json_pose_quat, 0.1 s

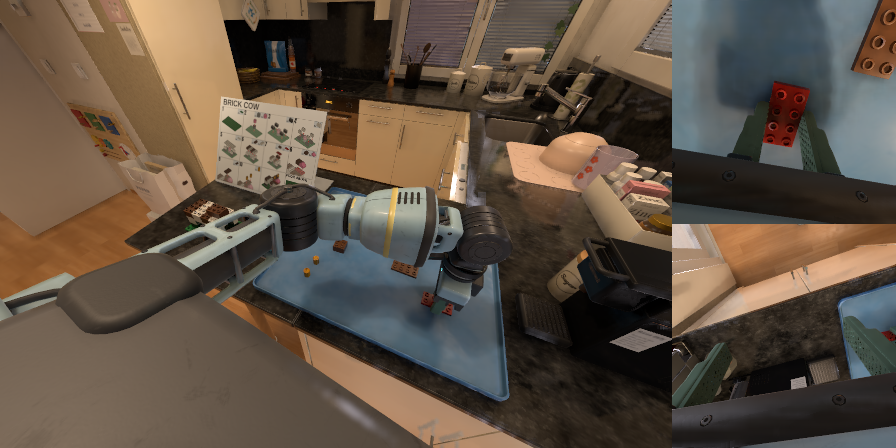R 289 -286 1168, 0 0 -100, 0 100 0, 110. L 472 -32 928, 0 1 -100, 100 4 0, 31. Base. Head 30 43. Camera 149 41 1386, 64 36 -68, 49 -87 0
{"right": {"position": [0.289, -0.286, 1.168], "rotation": [0.001, 0.000, 1.000, 0.000], "gripper": 0.110}, "left": {"position": [0.472, -0.032, 0.928], "rotation": [0.002, -0.691, -0.723, -0.003], "gripper": 0.031}, "base": [0.000, 0.000, 0.000], "head": [0.518, 0.750]}

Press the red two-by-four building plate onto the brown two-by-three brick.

{"left": {"position": [0.472, -0.033, 0.933], "rotation": [0.001, -0.691, -0.722, -0.003], "gripper": 0.020}}
